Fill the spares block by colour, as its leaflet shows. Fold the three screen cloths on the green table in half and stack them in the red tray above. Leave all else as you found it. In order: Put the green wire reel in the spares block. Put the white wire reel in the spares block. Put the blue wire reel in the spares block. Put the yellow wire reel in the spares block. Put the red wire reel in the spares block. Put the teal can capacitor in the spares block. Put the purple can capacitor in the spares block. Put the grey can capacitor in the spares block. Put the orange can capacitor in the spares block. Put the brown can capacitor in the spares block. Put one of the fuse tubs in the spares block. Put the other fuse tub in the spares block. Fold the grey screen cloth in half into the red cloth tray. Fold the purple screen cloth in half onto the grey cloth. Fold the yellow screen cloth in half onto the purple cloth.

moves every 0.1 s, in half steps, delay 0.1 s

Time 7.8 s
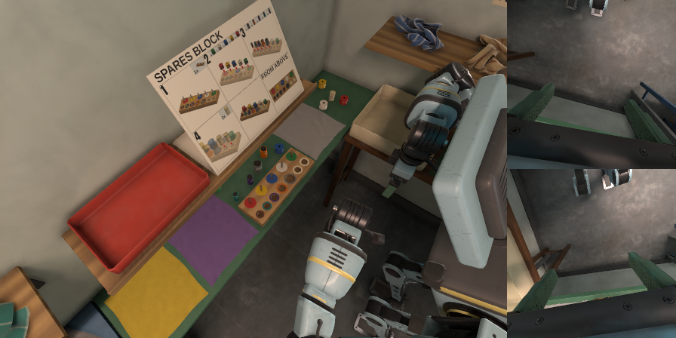C557 R597689355500600500442500419110e641647417 L548706312500600499442500419110e516663243

hold
R500506500e483534504 L500506500e495524507
R500522500e459590507 L500522500e492566513
R498540502500500498500e445626504 L498540500e492594519
R498548502e446630498 L498546502e492600519
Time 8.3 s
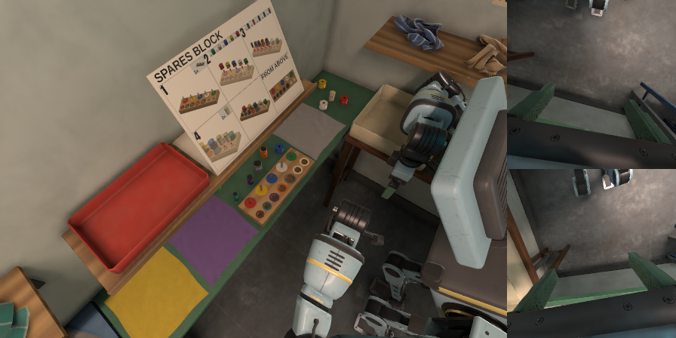C557 R597693355500600500442500419110e637656418 L548710312500600500442500419110e516669244

R500544500e453614492 L500542500e493594521
R502532500e469576492 L500530500e495578522
Re486532496 L500514500e500552518
Le501522508
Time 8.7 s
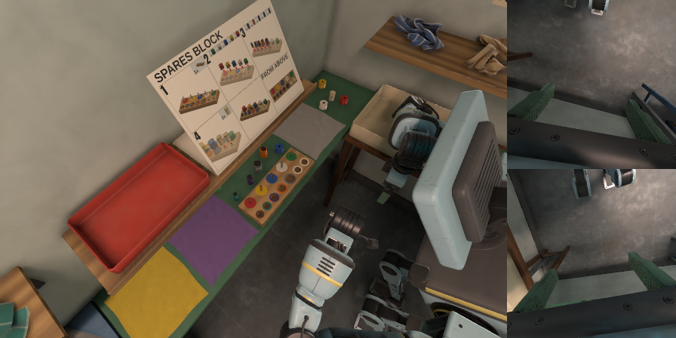C557 R597701355500600500442500419110e628680417 L547718312501600500442500419110e514689248

hold
hold
hold
hold
B507500500
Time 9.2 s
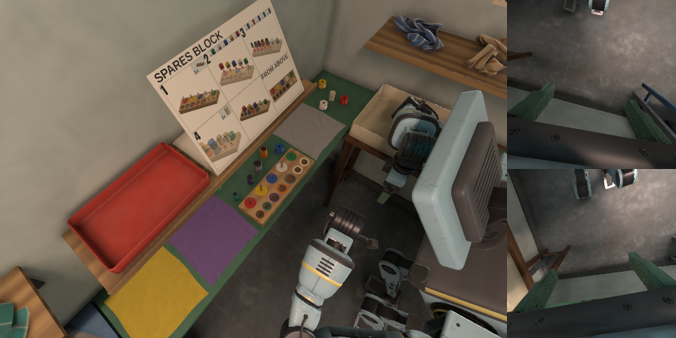C557 R597701355500600500442500419110e627680417 L548718312500600499442500419110e514692249

B519500500
R496502502500500500500 B534500501
B547500501
B555500501
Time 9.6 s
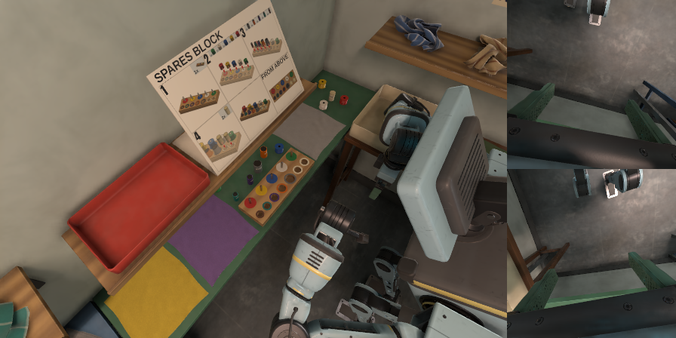C557 R589700360500600501442500419110e621680421 L540717318500600500442500419110e508692254

B559500501
B559500501
B556500501
B548500500
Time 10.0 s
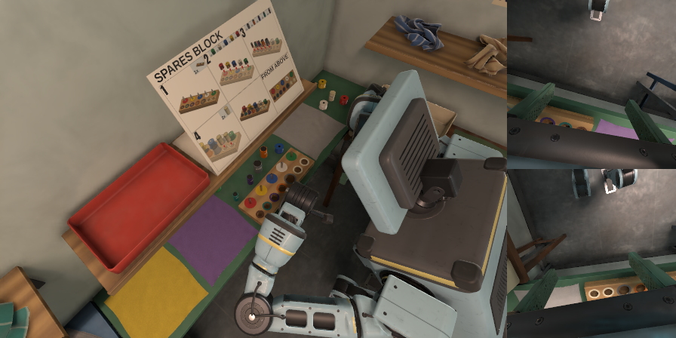C557 R568701375500600500442500419110e600680436 L518718333500600499442500418110e488692268

B536500500
B522500500
B508500501
hold
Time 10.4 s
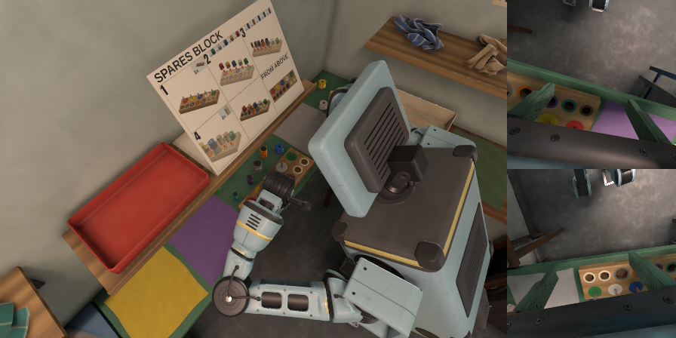C557 R556701383500600500442500418110e587680445 L507718341501600499442500418110e474692277

hold
hold
hold
hold
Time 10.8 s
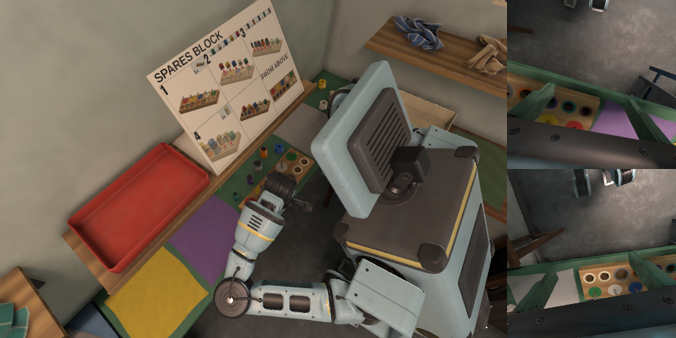C557 R557701383500600500442500418110e587680445 L507718340500600499442500418110e475692277

hold
hold
L500500500498508502500
L498500500496516504497e500482504
L496500502494524503500e498468500
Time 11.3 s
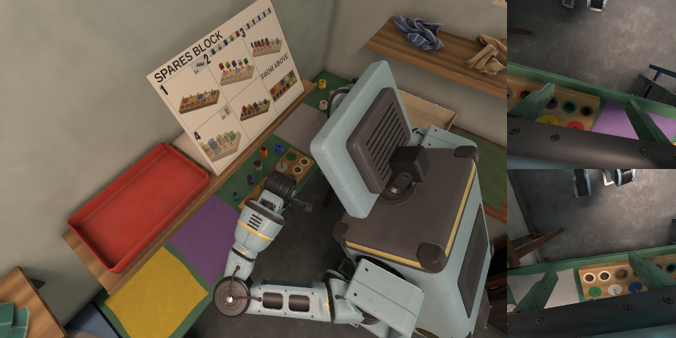C557 R557701383500600500442500418110e586680445 L507718340500600498439498421110e475692277

L496498502493532505495e500464504
L496500502493536505500e500460502
L496500502493536507500e502450502
L496500502491534507500e502446500
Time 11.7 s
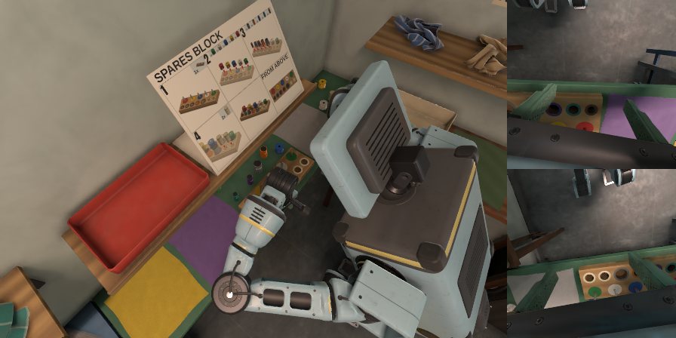C557 R557701383500600500442500418110e586680445 L506718341495600494422492438104e474684278

L496498502491536505496e506448505
L496498502493536505500e506448501
L496500502493534505497e508450501
L496500502491534507500e509450505
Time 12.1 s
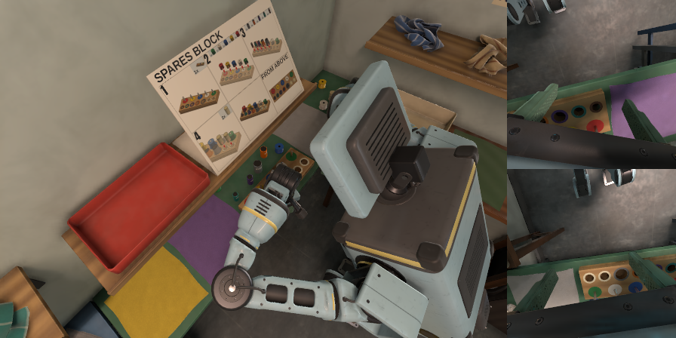C557 R557701383500600500442500418110e586680445 L505718341488599490409485461097e475673278

L494500501491536507500e509462507
L496498504491536505500
L496498504493534505496
L494500503493534507500e507476507
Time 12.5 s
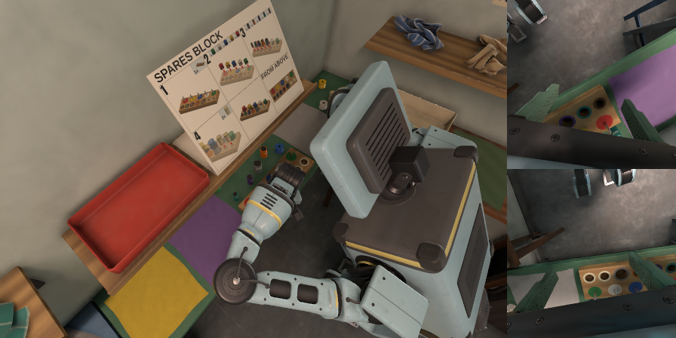C557 R557701383500600500442500418110e586680445 L504717341481597488403479488093e477665280

L494500501493536507500e510468503
L496498504491536507500
L496500504491536505495
L494500503493536505500
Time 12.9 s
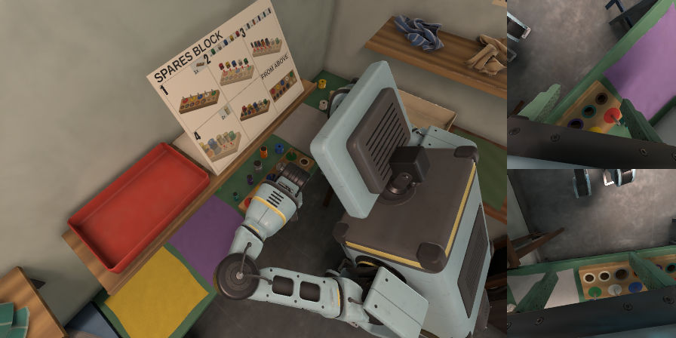C557 R557701383500600500442500418110e586680445 L503717342473596489405475515088e478661281

L494498503493534507500
L496498504491534507500
L496500504491536507496e504492504
L496500504491536505500
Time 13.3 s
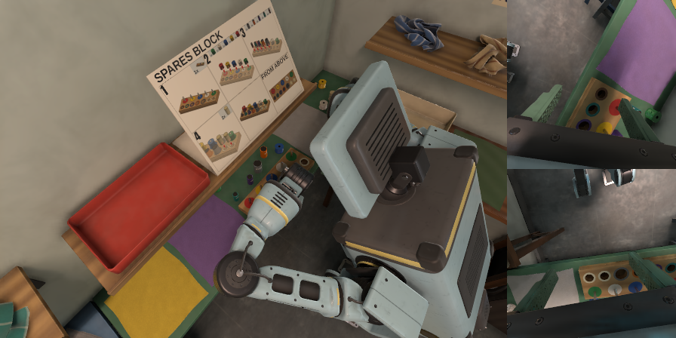C557 R557701383500600500442500418110e586680445 L502717343466594491413472542084e478661283

L496498504493536505500
L495498506493536507500
L495500506493534507495
L495500506491534507500
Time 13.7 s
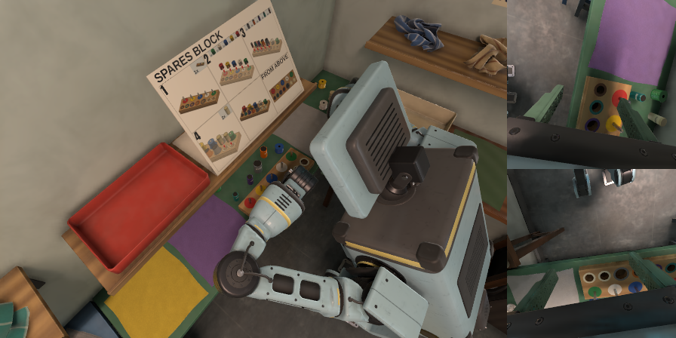C557 R557701383500600500442500418110e586680445 L501717344460591496429472565079e479661282

L496500504491536505500
L497498506491536505500
L497498506493534507496e501492494
L497500506493536507500
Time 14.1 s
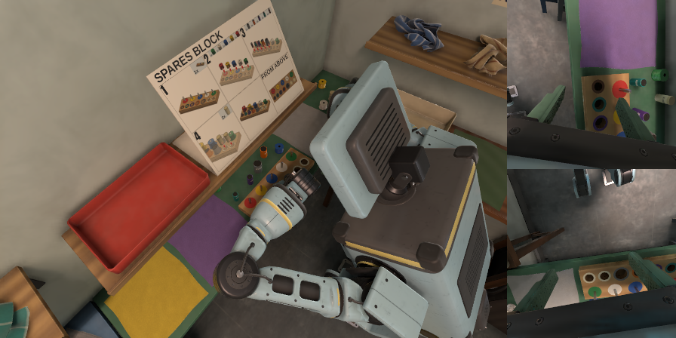C557 R557701383500600500442500418110e586680445 L500717345455590502450474583075e479661282

L496500504491536505500
L496500504491534505500
L497500506493536507495
L497500506493536507500
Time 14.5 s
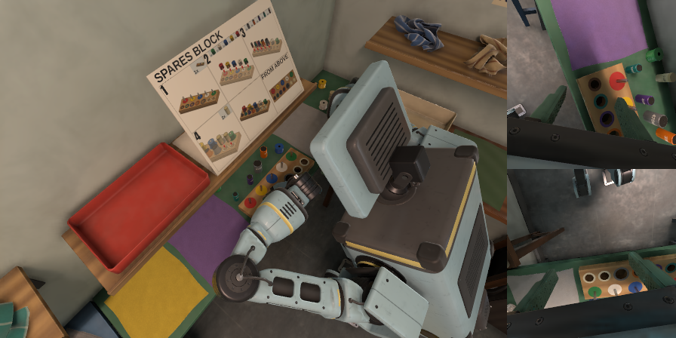C557 R557701383500600500442500418110e586680445 L499717346453588509475477594070e478660280

L497500506491536505500
L497500506491534505500e500496486
L497498506493534507496
L497498506493536507500
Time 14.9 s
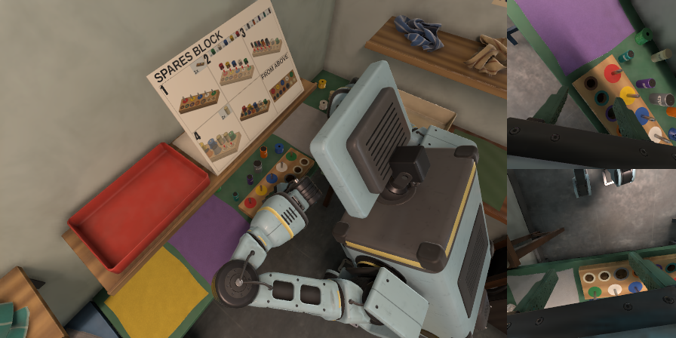C557 R557701383500600500442500418110e586680445 L499717347452586516503483598066e478660277

L497500506493536505497
L499500506491536505500
L499500506491536507500
L499498506493536507500
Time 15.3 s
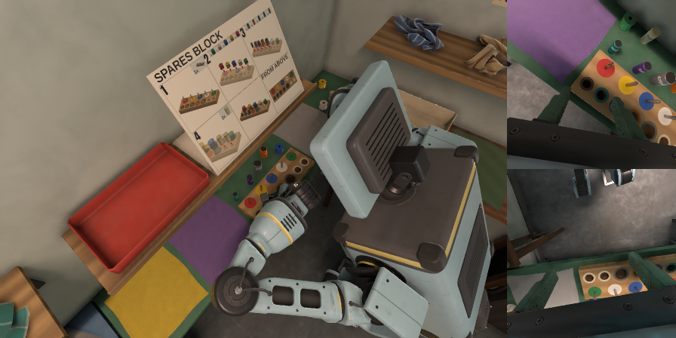C557 R557701383500600500442500418110e586680445 L498716348454585524530490595063e478661274

L498500504493534505496
L498500504493534505500e501498476
L500500504493534505500
L502500504493528505500
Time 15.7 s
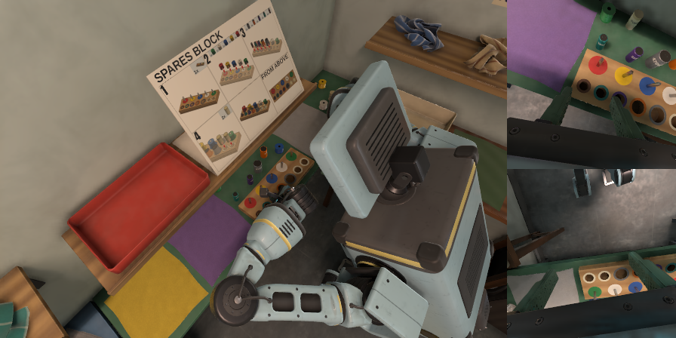C557 R557701383500600500442500418110e586680445 L498716349457585531554496584059e478661269

L500500504496520504500
L498500502498510502500
hold
hold
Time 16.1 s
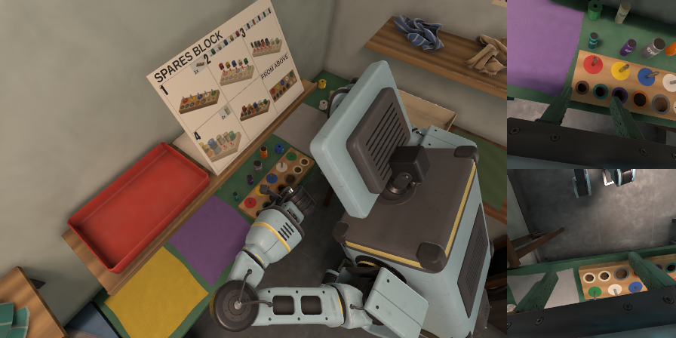C557 R557701383500600500442500418110e586680445 L498716350459585534564500577059e478662267

L491502507502500502500
L478506514504500504500
L463510524507500507500
L452510531509500511500
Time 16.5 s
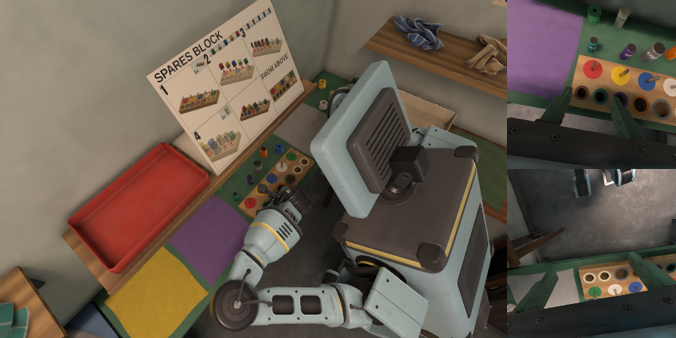C557 R557701383500600500442500418110e586680445 L494717352457583536564500577059e477663267

L446512532511500511500
L446512534511500511500
L446512532509500511500e497514506
L448512534509500511500e497510508
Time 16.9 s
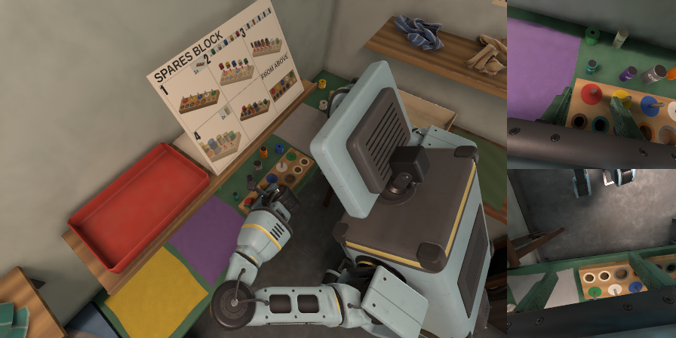C557 R557701383500600500442500418110e586680445 L483720359451577541564500577059e476667267

L448514534507500507500
L450516532
L450518532
L452518533
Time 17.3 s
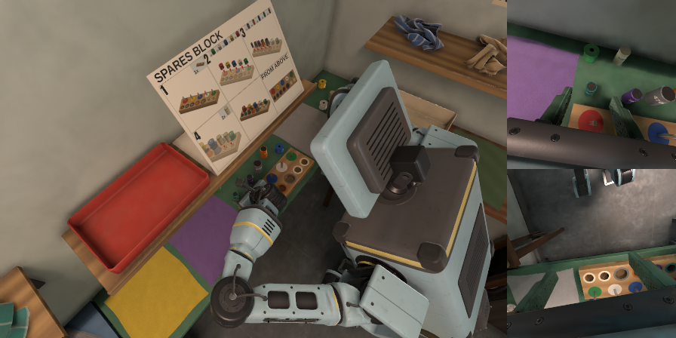C557 R557701383500600500442500418110e586680445 L472723366448573544564500577059e476670269

L452518533500500500500
L452518533498500498500
L452518533
L454518535496500496500
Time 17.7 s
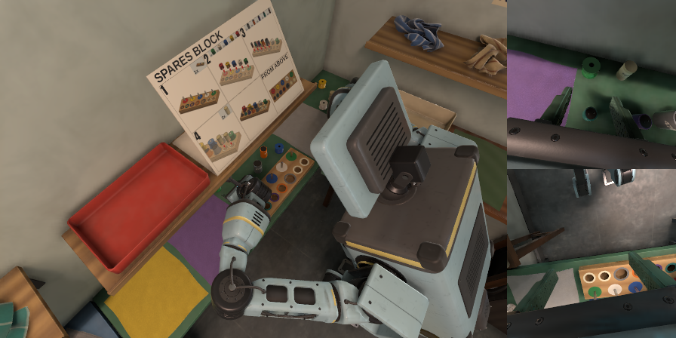C557 R557701383500600500442500418110e586680445 L461728373449574543564500577059e475673274

L454518535497500494500e502500532
L456518533495500493500e504502537
L465514524494500495500
L476510517
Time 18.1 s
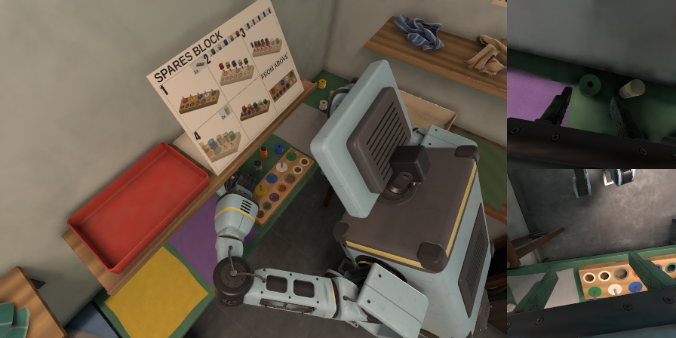C557 R557700383500600500442500418110e586680445 L451732381452578540564500577059e475675281

L487506509500500498500
hold
hold
hold
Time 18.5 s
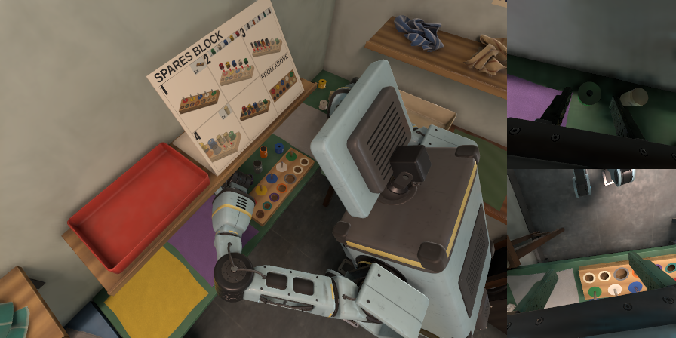C557 R557701383500600500442500418110e587680445 L449733382453579540564500577059e476676284

L498504502498500500497
L496508502
L494516503498500498500
L489520505498500498497
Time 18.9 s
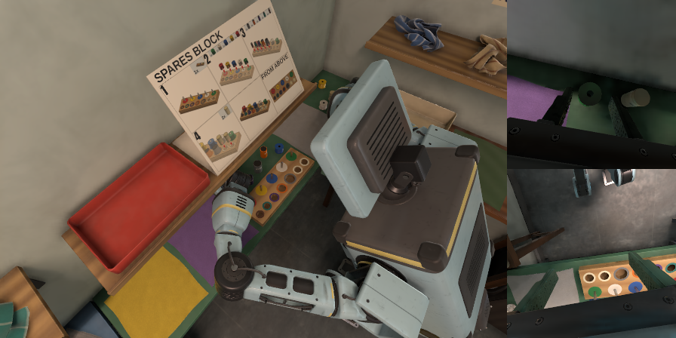C557 R557701383500600500442500418110e587680445 L448734382453579539564500577056e476676285

L489522507498500498500
L489520507
L491516505498500498500
L494512503
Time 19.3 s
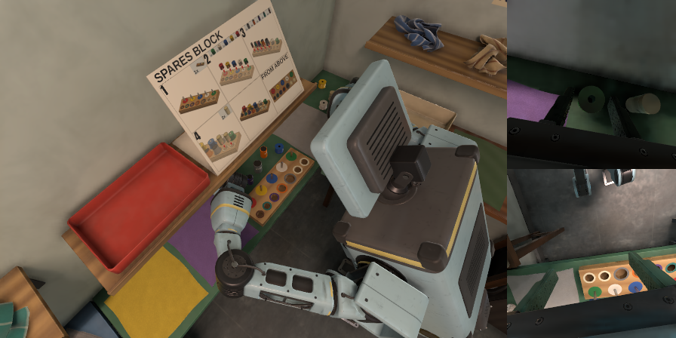C557 R557701383500600500442500418110e587680445 L446738384455581538564500577053e476679287

hold
hold
L500498500500500500473
hold
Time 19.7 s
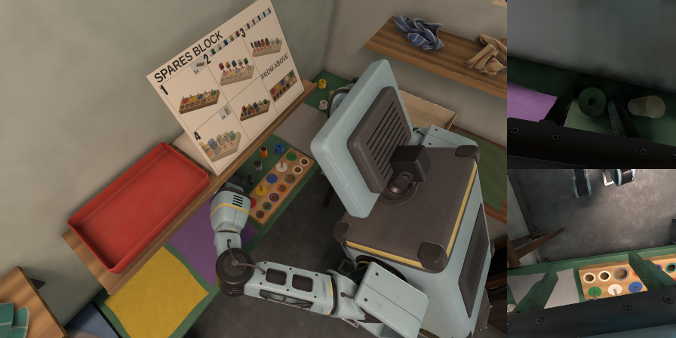C557 R557701383500600500442500418110e587680445 L445740384455581538564500577053e476679288

hold
hold
L500500500
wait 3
R498502502500504500500
R495502506500512502500
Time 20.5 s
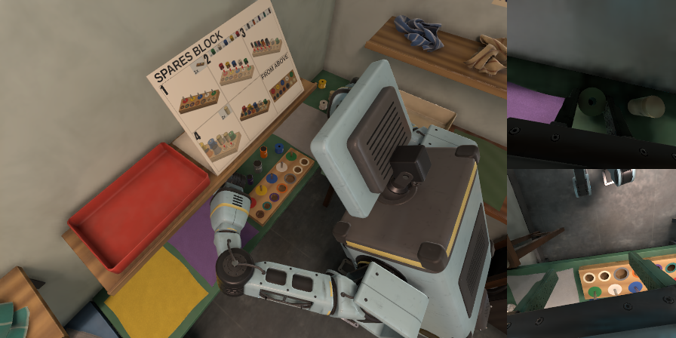C557 R557701383500600500442500418110e587680445 L445739384455581537564500577037e476679288

R495504509498520504500
R492506513498526504500
R488510517497534506500
R486510520495542506500e519518512
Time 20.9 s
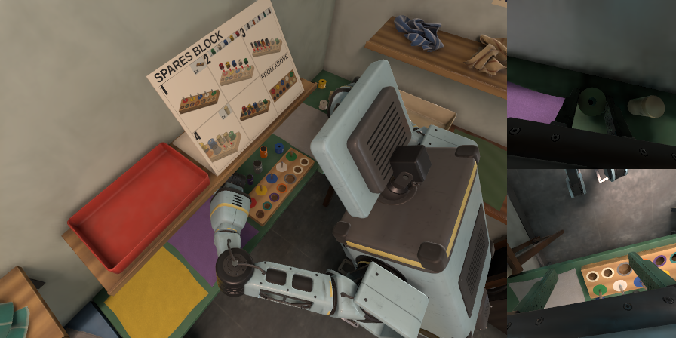C557 R556701385498600499432498427110e589681447 L445739384455581537564500577037e476679288

R485512526495548507500
R482514530495554507500
R482514534493562507500
R481516540493568509500
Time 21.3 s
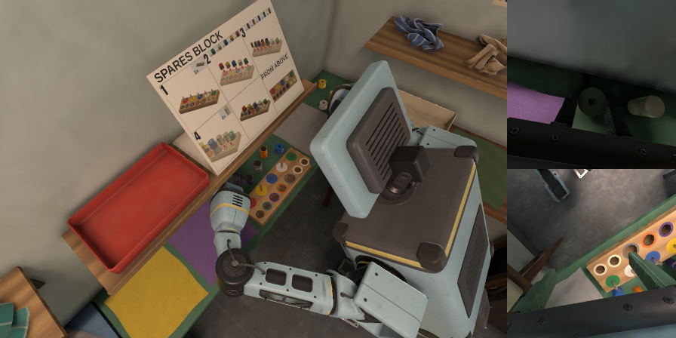C557 R552704390492600497411492456110e594684450 L445739384455581537564500577037e476680288

R483518546493572511500
R484520551493574511500
R486520555491578511500
R487520559491582511500
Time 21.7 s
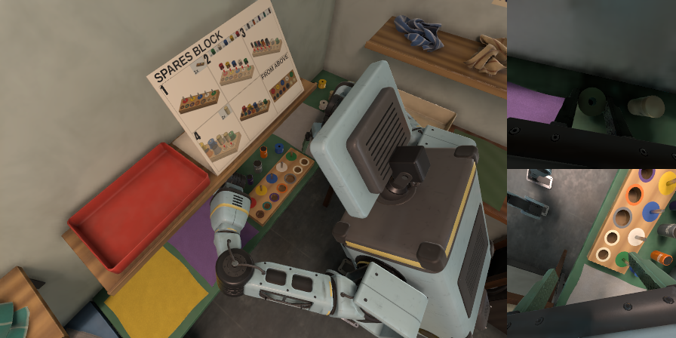C557 R548708400484599498402484508110e604687454 L445739384455581537564500577037e476680288

R489522563491582511500
R492522568490582513500
R496522570490584515500
R502520571490582515500
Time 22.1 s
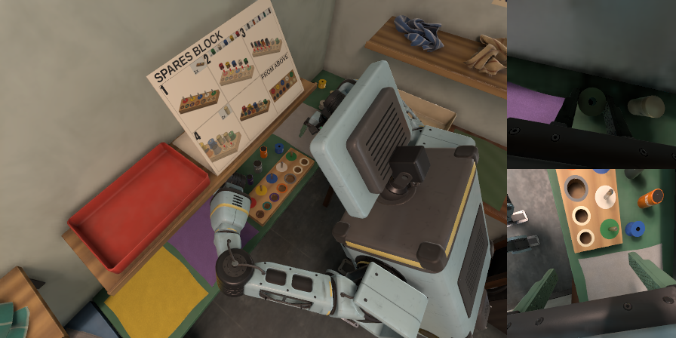C557 R545713413475597503427479565110e615690456 L445739384455581537564500577037e476680288

R506520573490582515500
R508518573492580517500e558504505
R512518572492576517500
R516516568494572517500
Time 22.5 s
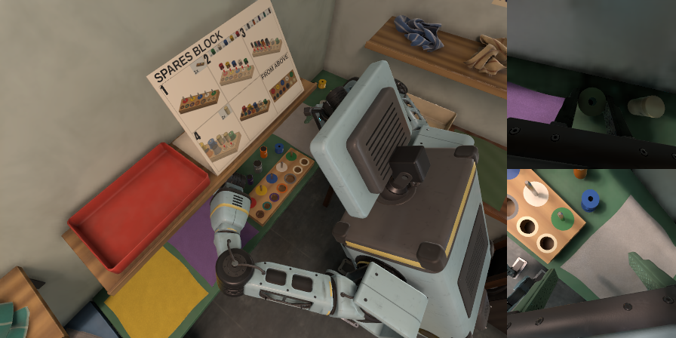C557 R546717429469594513481480596110e627693458 L445739384455581537564500577037e476680288

R519514565494566517500
R519512563494562517500e547498497
R521510559496558518500e547494497
R522508553498552518500
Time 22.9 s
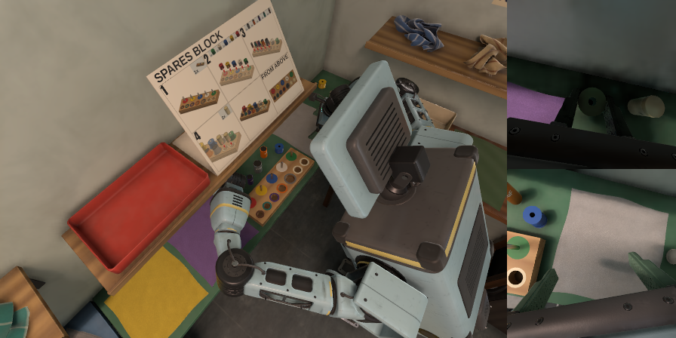C557 R550720444467591524532487594110e637693457 L445739384455581537564500577037e476680288

R521508547496546516500
R519506542496540514500
R518504534499534512500
R515504528501528510500
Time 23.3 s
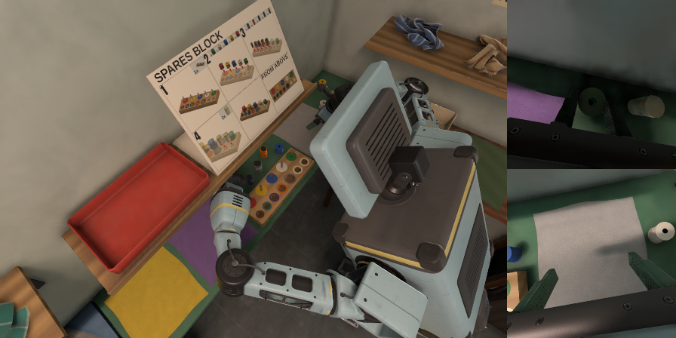C557 R554722454466588534564495576110e645693456 L445739384455581537564500577037e476680287

R512502521499520508500
R508502515500514504500
R505500509500508502500
hold
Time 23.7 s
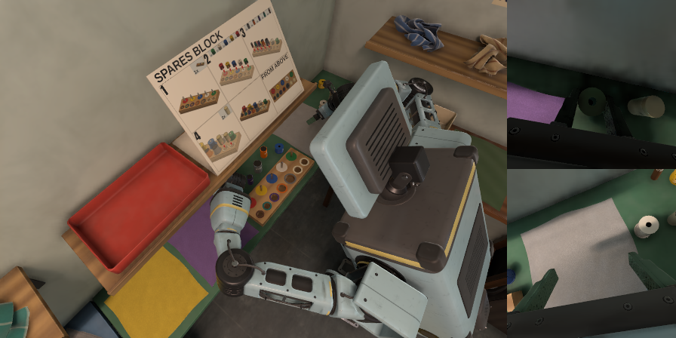C557 R557723459467586539576500565110e649693456 L445739384455581537564500577037e476680287

hold
R500500500
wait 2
L502492500502500502500
L504482498e501484494
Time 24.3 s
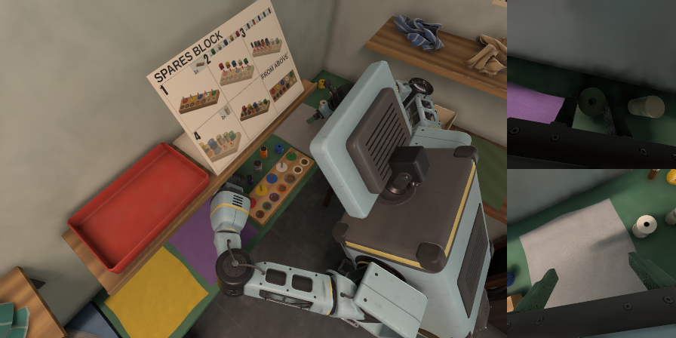C557 R557723459467586539577500564110e649693456 L445739384455581538564500577037e476680288

L511468493506500505500
L521458490507502509500
L534456484509502511500
L546456481511502511500
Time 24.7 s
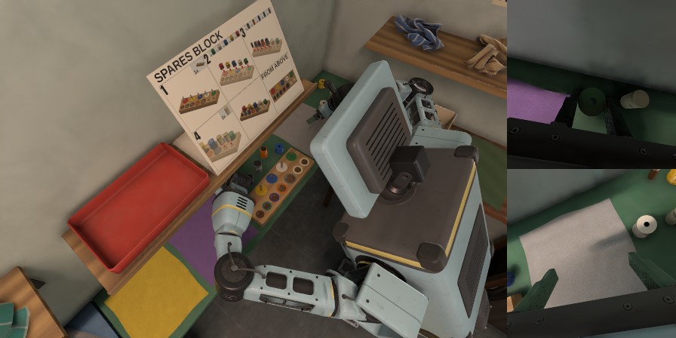C557 R557723459467586539577500564110e649693455 L449732383451577541565500576037e476676284

L557458480511504511500
L562464483507506509500
L566472489503508506500
L571478494502508502500e504482500
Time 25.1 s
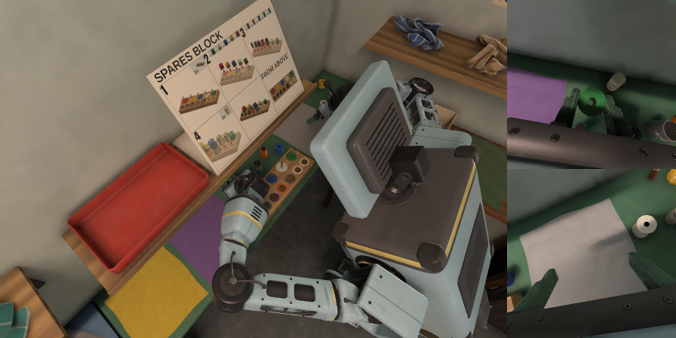C557 R557723459467586539577500564110e649693455 L461723379447570548567500574037e475673277

L575480497500508500500e504480504
L575482499498508500500e503480508
R500500500 L572484502498510498500e506484519
L571486510498510498500e507482527
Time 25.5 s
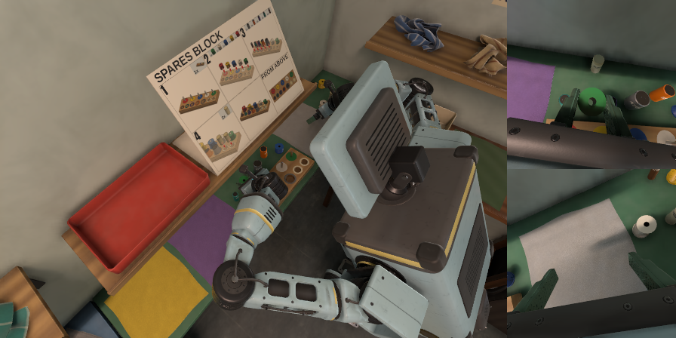C557 R557723459467586539577500564110e649693455 L477719378450570552572500569037e476669278

L568492524496508498500
L564496538496508498500
L563500544494508495500
L563500544494508495500
